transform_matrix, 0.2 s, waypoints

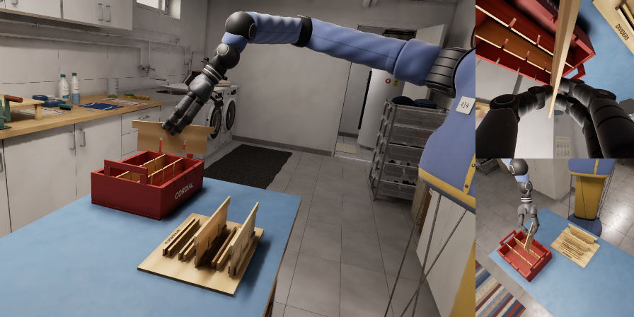R 924 -237 1109, 56 14 -81, -20 98 3, 0, tips 0 -13 176, 15 9 177, -15 9 178. Camera 847 785 1330, -12 -95 -29, -99 10 10
matrix: -0.800 -0.203 0.564 0.924 -0.151 0.979 0.139 -0.237 -0.580 0.026 -0.814 1.109; gripper: 0.000; thumb: 0.000 -0.013 0.176; index: 0.015 0.009 0.177; middle: -0.015 0.009 0.178

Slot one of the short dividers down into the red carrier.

matrix: -0.814 -0.039 0.579 0.933 -0.021 0.999 0.038 -0.273 -0.580 0.018 -0.814 1.109; thumb: 0.000 0.006 0.166; index: 0.015 -0.005 0.171; middle: -0.015 -0.006 0.171
